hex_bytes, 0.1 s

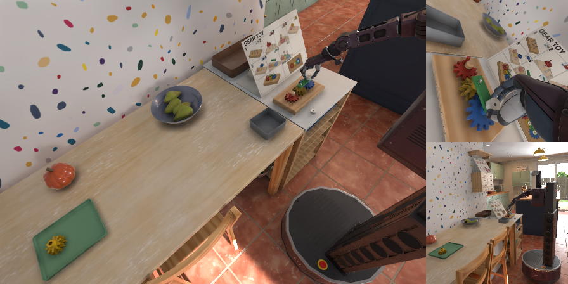R 405 710 883, 1 100 0, -96 0 28, 20, tips 14 23 104, 20 55 105, 6 56 104, -8 35 48, -18 35 43. Base. Camera 809, -9 81 59, 99 11 0

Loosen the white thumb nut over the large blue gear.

7FC8038017F67FA619EFE800800800800800800800800800800800800800800800800800800
